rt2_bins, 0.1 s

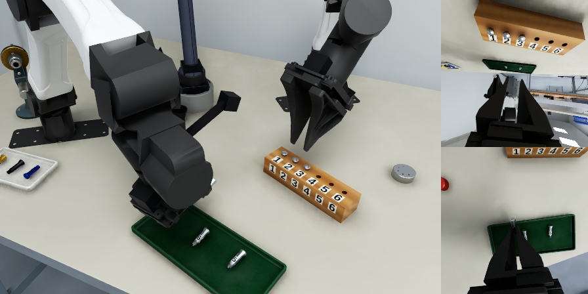R 373 -48 74, -18 29 -94, 77 63 5, 6. L 346 118 114, 34 -61 -72, 89 46 2, 24. Camera 787 -128 477, -77 19 -61, 24 97 1

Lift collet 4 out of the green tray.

0 132 143 132 143 139 122 255 134 119 132 112 119 128 175
